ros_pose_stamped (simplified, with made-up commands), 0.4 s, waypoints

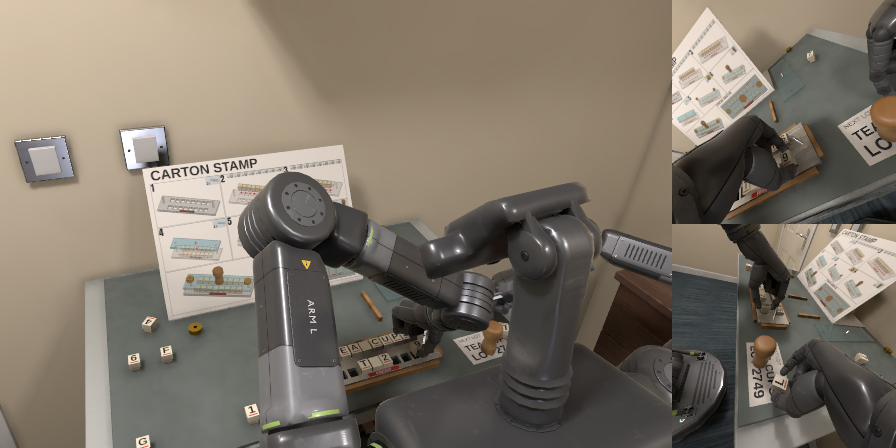R 377 -289 32, -23 19 -95, 54 84 4, 15, tips 15 26 124, 15 68 126, 6 44 74, -10 40 66, -22 39 60. L 378 -95 47, 4 2 -100, -100 -3 -4, 9, tips 15 -30 124, 16 -63 126, 6 -45 63, -10 -43 56, -22 -42 50. Base. Camera -206 332 723, 78 -34 -52, -38 -92 4
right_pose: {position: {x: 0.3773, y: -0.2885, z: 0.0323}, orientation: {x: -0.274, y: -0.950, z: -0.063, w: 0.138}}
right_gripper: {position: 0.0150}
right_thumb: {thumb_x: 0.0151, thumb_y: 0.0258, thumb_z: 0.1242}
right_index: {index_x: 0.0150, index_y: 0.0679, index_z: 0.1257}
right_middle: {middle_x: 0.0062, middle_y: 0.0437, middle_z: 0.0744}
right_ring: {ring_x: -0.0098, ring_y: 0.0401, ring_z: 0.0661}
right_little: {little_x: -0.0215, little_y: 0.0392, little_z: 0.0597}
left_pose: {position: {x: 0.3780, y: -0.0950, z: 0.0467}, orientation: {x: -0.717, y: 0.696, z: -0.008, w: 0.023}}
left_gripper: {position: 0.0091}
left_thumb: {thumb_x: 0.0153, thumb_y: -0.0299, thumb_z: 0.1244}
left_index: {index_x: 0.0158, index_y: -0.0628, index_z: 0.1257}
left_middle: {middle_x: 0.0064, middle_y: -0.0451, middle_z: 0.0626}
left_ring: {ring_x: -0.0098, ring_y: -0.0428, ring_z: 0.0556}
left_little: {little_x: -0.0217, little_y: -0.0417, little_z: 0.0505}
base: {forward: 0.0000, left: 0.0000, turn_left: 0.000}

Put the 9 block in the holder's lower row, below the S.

right_pose: {position: {x: 0.3769, y: -0.2884, z: 0.0322}, orientation: {x: -0.274, y: -0.950, z: -0.062, w: 0.138}}
right_thumb: {thumb_x: 0.0152, thumb_y: 0.0256, thumb_z: 0.1242}
right_index: {index_x: 0.0147, index_y: 0.0682, index_z: 0.1257}
right_middle: {middle_x: 0.0061, middle_y: 0.0438, middle_z: 0.0744}
right_ring: {ring_x: -0.0099, ring_y: 0.0402, ring_z: 0.0656}
right_little: {little_x: -0.0214, little_y: 0.0393, little_z: 0.0594}
left_pose: {position: {x: 0.3774, y: -0.0946, z: 0.0426}, orientation: {x: -0.717, y: 0.697, z: -0.007, w: 0.023}}
left_gripper: {position: 0.0000}
left_thumb: {thumb_x: 0.0168, thumb_y: -0.0419, thumb_z: 0.1214}
left_index: {index_x: 0.0174, index_y: -0.0505, index_z: 0.1222}
left_middle: {middle_x: 0.0064, middle_y: -0.0454, middle_z: 0.0631}
left_ring: {ring_x: -0.0100, ring_y: -0.0427, ring_z: 0.0556}
left_little: {little_x: -0.0210, little_y: -0.0409, little_z: 0.0512}
base: {forward: 0.0001, left: 0.0000, turn_left: 0.000}
